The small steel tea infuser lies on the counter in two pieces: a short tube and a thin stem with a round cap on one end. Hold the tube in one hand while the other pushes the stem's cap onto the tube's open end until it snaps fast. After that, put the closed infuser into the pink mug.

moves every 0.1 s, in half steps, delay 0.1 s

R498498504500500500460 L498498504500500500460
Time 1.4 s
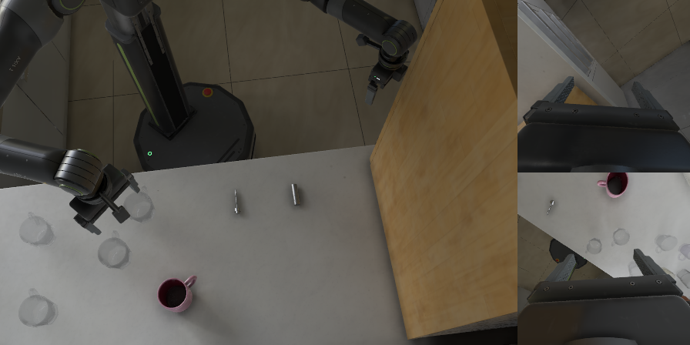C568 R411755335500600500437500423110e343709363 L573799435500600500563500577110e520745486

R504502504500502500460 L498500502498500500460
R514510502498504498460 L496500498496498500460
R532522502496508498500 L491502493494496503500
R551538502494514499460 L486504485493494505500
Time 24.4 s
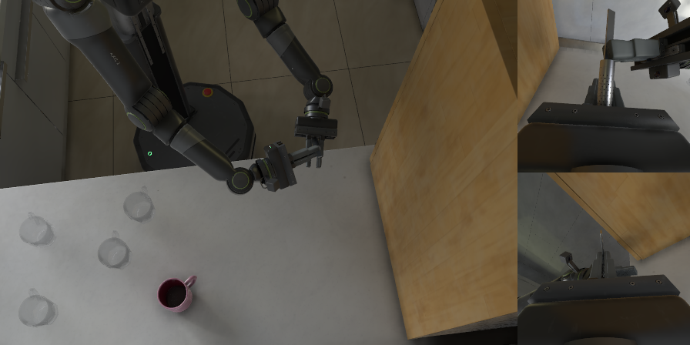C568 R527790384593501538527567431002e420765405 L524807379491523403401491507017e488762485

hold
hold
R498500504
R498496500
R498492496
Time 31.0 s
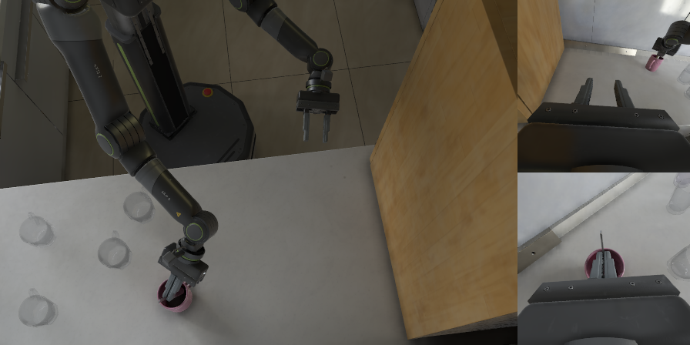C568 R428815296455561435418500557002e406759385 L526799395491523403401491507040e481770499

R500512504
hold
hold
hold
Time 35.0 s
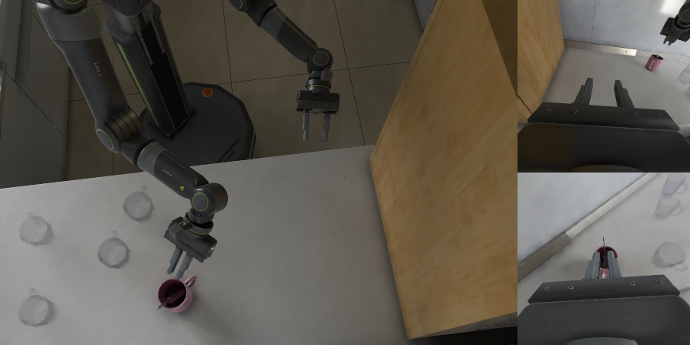C568 R436794307455562435418500557014e404762390 L526799395491523403401491507040e481770499

hold
hold
hold
hold
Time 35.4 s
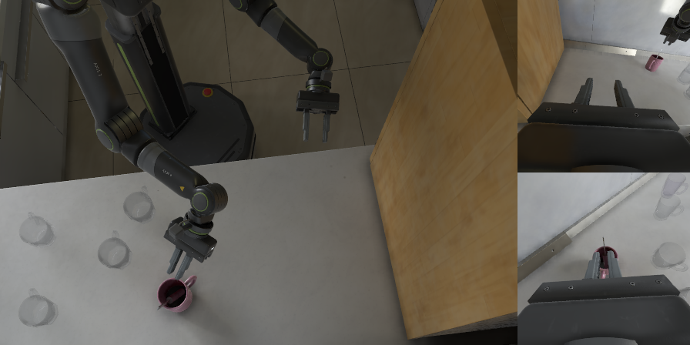C568 R436794307455562435418500557014e404762390 L526799395491523403401491507040e481770499

hold
hold
hold
hold
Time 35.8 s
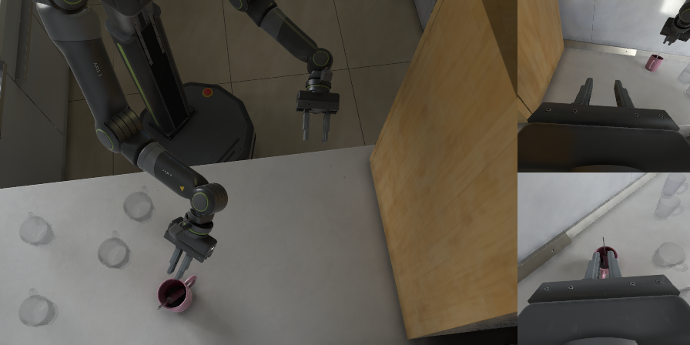C568 R436794307455562435418500557014e404762390 L526799395491523403401491507040e481770499

done
